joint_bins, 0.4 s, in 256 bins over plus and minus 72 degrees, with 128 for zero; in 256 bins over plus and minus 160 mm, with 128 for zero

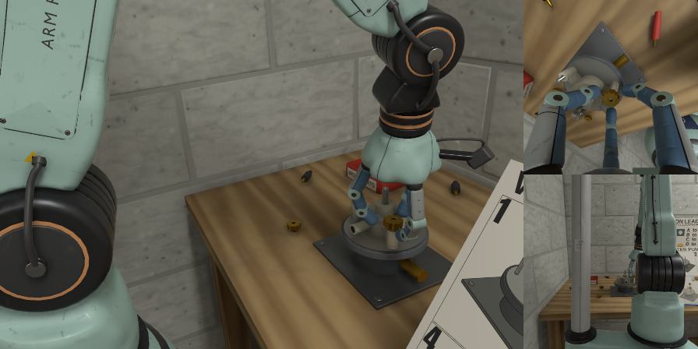R joints -4 6 122 15 41 144, 377 69 108, 5 18 -98, -88 -46 -13, 37, tips 0 -26 146, 24 13 147, -23 14 146. Torso joints 264. Base. Camera 119 -375 421, 16 89 -42, 97 -21 -9

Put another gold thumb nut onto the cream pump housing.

119 122 118 119 142 108 67 128 128 128 128 128 128 127 127 128 128 128 128 128
